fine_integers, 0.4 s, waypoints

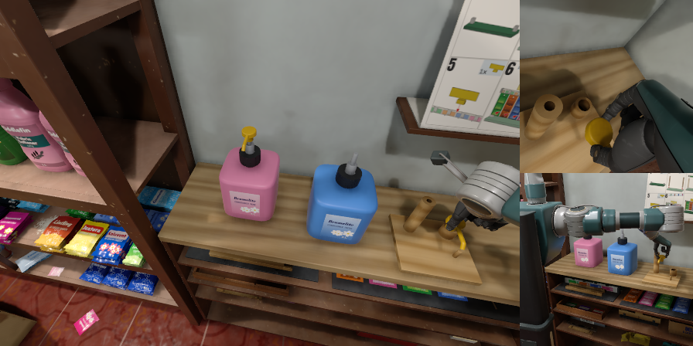R 475 -465 148, 6 0 -100, 40 -92 2, 17, tips 14 24 124, 17 69 125, 7 43 64, -9 41 58, -21 41 52. Base. Camera 133 -5 650, 71 1 -71, 1 -100 0
47496,-46532,14824,30680,6353,874,1722,1441,2376,12420,1695,6856,12545,667,4340,6410,-946,4054,5765,-2146,4062,5219,0,0,0

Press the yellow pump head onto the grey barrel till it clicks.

51016,-39137,20739,30678,6556,639,264,1842,4976,11620,1931,4342,11631,667,4443,6331,-1047,4144,5678,-2145,4159,5131,14,-10,0
